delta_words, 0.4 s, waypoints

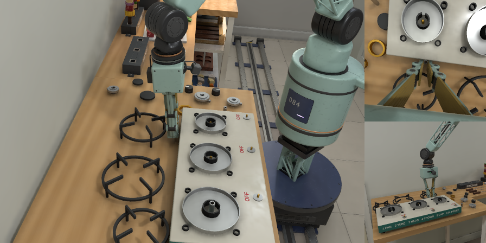R 20 699 920, 10 99 0, -6 0 -100, 11. Base. Camera 743, 4 59 81, 100 -7 0

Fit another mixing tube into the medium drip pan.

R right 6 up 80 near 9 cw 4 close 5 B500500500
